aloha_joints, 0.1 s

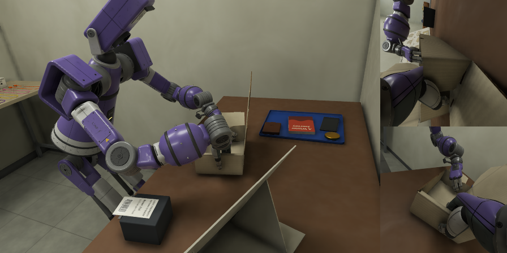R joints 77 26 -39 77 80 -90 -65, 537 -102 48, 0 -1 -100, -12 99 -1, 8, tips 16 39 122, 21 62 125, 4 62 124, -12 63 120. L joints 45 45 -34 115 45 -43 -59, 533 139 26, 72 8 -69, -11 99 1, 0, tips 15 -38 124, 21 -51 126, 4 -50 125, -12 -48 121. Torso joints 399. Base. Camera 750 -905 611, -33 84 -43, 94 31 -11
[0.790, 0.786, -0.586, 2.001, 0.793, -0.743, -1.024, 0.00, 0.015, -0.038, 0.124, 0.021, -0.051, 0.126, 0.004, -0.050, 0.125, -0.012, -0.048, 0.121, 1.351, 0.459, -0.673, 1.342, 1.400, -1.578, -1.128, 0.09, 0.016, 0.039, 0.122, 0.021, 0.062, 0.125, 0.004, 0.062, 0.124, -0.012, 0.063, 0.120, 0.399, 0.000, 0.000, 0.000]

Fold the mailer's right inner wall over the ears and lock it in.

[0.784, 0.785, -0.587, 2.001, 0.783, -0.733, -1.029, 0.01, 0.015, -0.067, 0.110, 0.018, -0.030, 0.116, 0.004, -0.048, 0.124, -0.012, -0.047, 0.120, 1.352, 0.458, -0.674, 1.342, 1.400, -1.578, -1.127, 0.00, 0.019, 0.062, 0.112, 0.020, 0.048, 0.120, 0.004, 0.057, 0.122, -0.012, 0.063, 0.120, 0.399, 0.000, 0.000, 0.000]
